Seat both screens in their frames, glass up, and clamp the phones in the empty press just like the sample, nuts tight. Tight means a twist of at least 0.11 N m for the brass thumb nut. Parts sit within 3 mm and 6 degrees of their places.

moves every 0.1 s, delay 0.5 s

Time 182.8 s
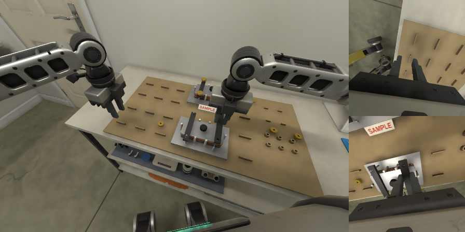C550 R543598322500600500595500469019e610545294 L453592328500600500531500595028e399542281 E490550

hold
hold
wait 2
R500501500
R500502500
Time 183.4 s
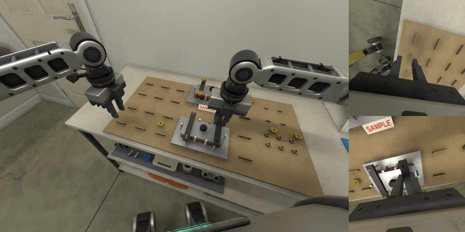C550 R543600322500600500595500469019e610546294 L453592328500600500531500595028e399542281 E490550

R500503500
R500504500
R500505500
R500505500
R500505500
R500504500
R500504500
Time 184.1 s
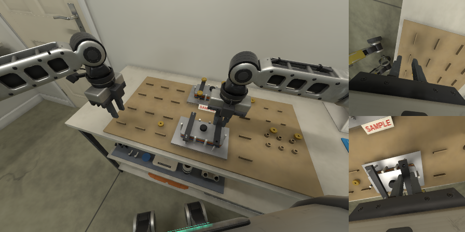C550 R543601322500600500595500469019e610546294 L453592328500600500531500595028e399542281 E490550

R500505500
R499505500
R500504500
R500504500
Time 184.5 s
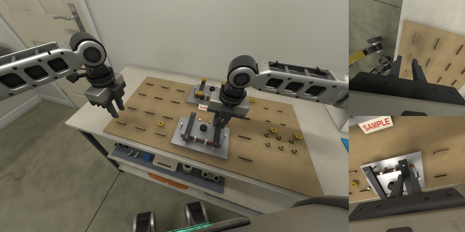C550 R543603322500600500595500469019e609547294 L453592328500600500531500595028e399542281 E490550

R500505500
R500505500
R500504500
hold
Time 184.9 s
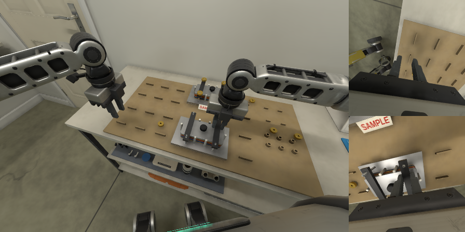C550 R543605322500600500595500469019e609548294 L453592328500600500531500595028e399542281 E490550

R500500500
hold
hold
hold
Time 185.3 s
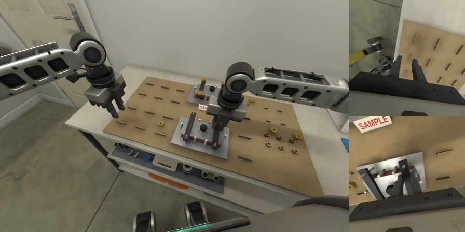C550 R543607322500600500595500469019e609549294 L453592328500600500531500595028e399542281 E490550

hold
hold
R500500500500500500515
R500500500500500500509
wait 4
R500493500
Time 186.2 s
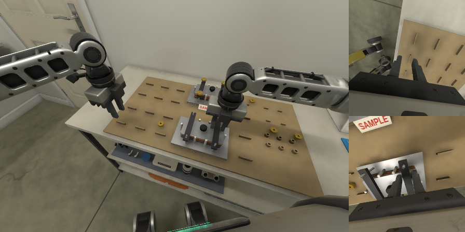C550 R543607322500600500595500469032e609549294 L453592328500600500531500595028e399542281 E490550

R501483500500499500506
R504471504500498500500
R510464510500495500500
R523477525500485499500
R536494539500475499500
R542503545499471500500
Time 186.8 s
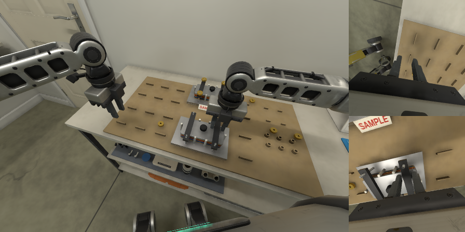C550 R543606322500600500595500469028e609548294 L453592328500600500531500595028e399542281 E490550

R543505545500471500500
R543506545500471500500
R544506545500471500500
R544506546501471500500e492497509
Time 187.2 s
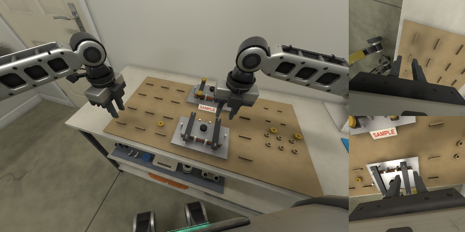C550 R548593327500600500598500480034e611544293 L453592328500600500531500595028e399542281 E490550

R543506545501472499500
R540506543501473499500
R535506539501476499500
R527504529501482499500
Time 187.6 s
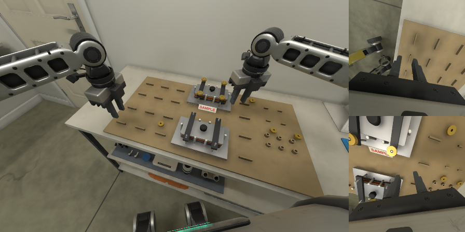C550 R564595345500600499598500518034e612543292 L453592328500600500531500595028e399542281 E490550

R518503519501488499500
R510501511501493499500
R505501506501496499500
hold
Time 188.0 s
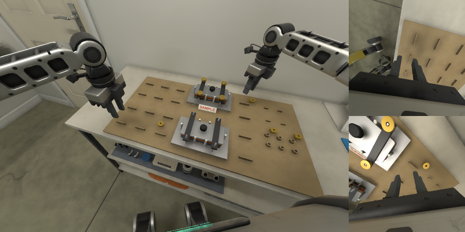C550 R586597366500600499579501562034e606542298 L453592328500600500531500595028e399542281 E490550

R500501501500500500500
R500500500
hold
hold
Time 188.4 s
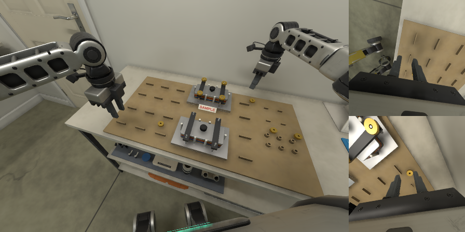C550 R594599375500600499565501576034e599542304 L453592328500600500531500595028e399542281 E490550

hold
R501502500500496500500
R502503499500491500500
R503505497500483500500
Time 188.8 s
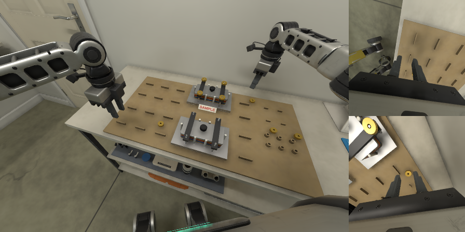C550 R595599376500600500563500577034e598542304 L453592328500600500531500595028e399542281 E490550

R504507496500476500500
R505509496500472500500
R505510495500471500500
R505510495500470500500
R505509495500470500500e506500495
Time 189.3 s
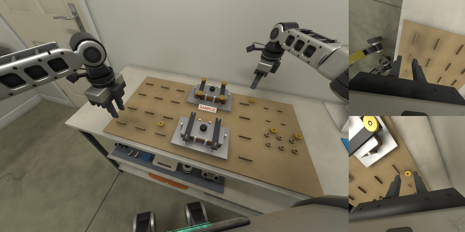C550 R595599376500600500558500581034e598542304 L453592328500600500531500595028e399542281 E490550

R505509496500470500500
R504510497500471500500
R504518497500479500500
R504525497500488500500
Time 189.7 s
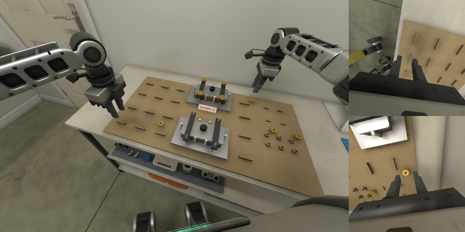C550 R597603374500600500521500598034e600544302 L453592328500600500531500595028e399542281 E490550

R502525498500495500500
R500520499500498500500
R500513500
R500506500
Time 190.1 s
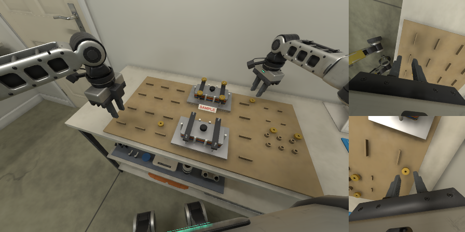C550 R599607372500600500476500597034e602545301 L453592328500600500531500595028e399542281 E490550

R500503500
R500501500500501500466
hold
R500499500500500500500
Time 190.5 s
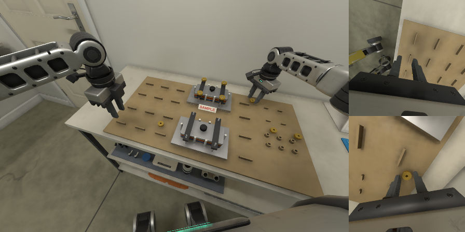C550 R600618371500600499465501594034e601549301 L453592328500600500531500595028e399542281 E490550

hold
R500500500
hold
hold
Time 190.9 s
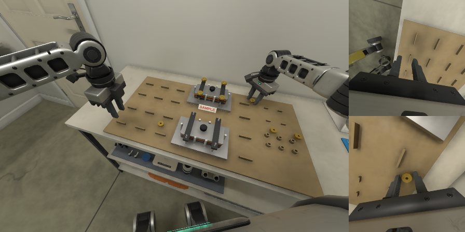C550 R600619371500600500465501594032e600550301 L453592328500600500531500595028e399542281 E490550

hold
R500493500
R500484500
R500471500
R499461499500499500500
R494458494500495500500e513481493
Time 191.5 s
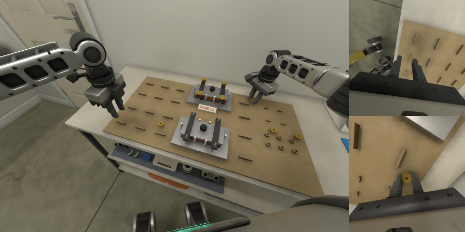C550 R600619371500600500465501594023e600550301 L453592328500600500531500595028e399542281 E490550

R488462487500488500500e516482490
R477476474499476500500
R466491463499465501500
R461498458499460501500
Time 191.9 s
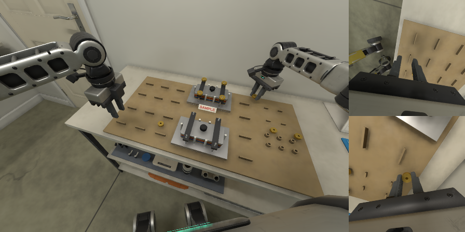C550 R600610371500600500465500594023e602547300 L453592328500600500531500595028e399542280 E490550

R460500457499459500500
R460500457499459500500
R460500457499459501500
R459500456499459501500
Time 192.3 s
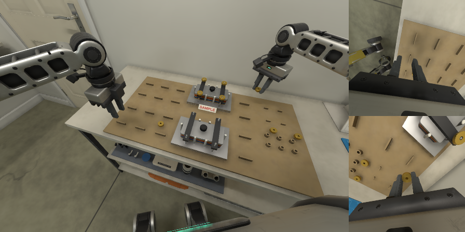C550 R592597363501600500441500580023e610541295 L453592328500600500531500595028e399542281 E490550

R459500457499460501500e502497498
R460499457499460501500
R460499457499459501500
R459500457499459500500
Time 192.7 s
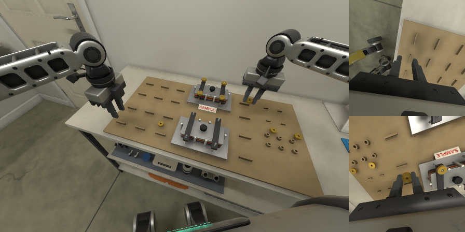C550 R575596344501600500405501531023e617540286 L453592328500600500531500595028e399542281 E490550

R459500458500460500500
R463500461499463501500
R469501467499468501500
R479505478499479500500
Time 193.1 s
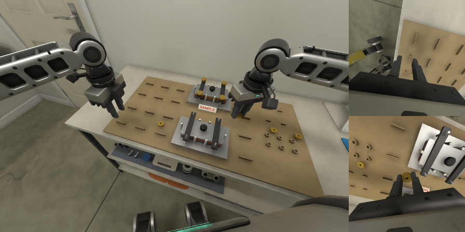C550 R558595325500600500405500470023e618539285 L453592328500600500531500595028e399542281 E490550

R489508488500489500500
R496508496
R499505499
R500502500
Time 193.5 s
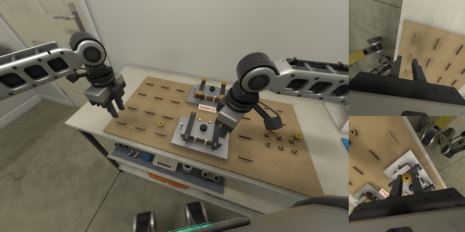C550 R543595309500600500433500426023e612542292 L453592328500600500531500595028e399542281 E490550

R500501500
hold
hold
hold
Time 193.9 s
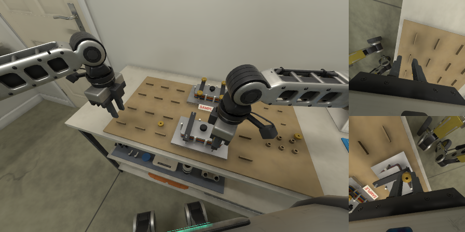C550 R537598303500600500450500413023e608545296 L453592328500600500531500595028e399541281 E490550

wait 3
R500500501
R500502502
R500504501
R500505500
R500505500
R500505500
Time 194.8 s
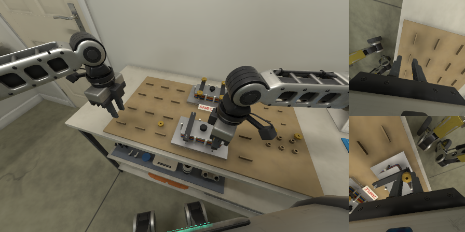C550 R537599303500600500450500414023e608545296 L453592328500600500531500595028e399542281 E490550

R500505500
R500505500
R500506500
R500504500
